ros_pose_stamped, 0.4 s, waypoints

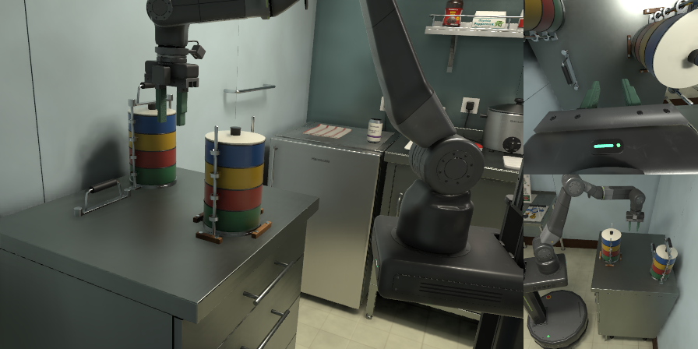R 650 24 233, 1 0 -100, -96 28 -1, 41. Base. Camera 289 916 404, 16 -94 -29, -98 -18 6
pose: {position: {x: 0.6500, y: 0.0244, z: 0.2328}, orientation: {x: -0.600, y: 0.800, z: -0.004, w: 0.006}}
gripper: {position: 0.0408}
base: {forward: 0.0000, left: 0.0000, turn_left: 0.000}

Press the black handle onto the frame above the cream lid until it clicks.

pose: {position: {x: 0.7839, y: 0.0177, z: 0.1356}, orientation: {x: -0.598, y: 0.796, z: -0.080, w: 0.061}}
base: {forward: 0.0000, left: -0.0001, turn_left: 0.000}
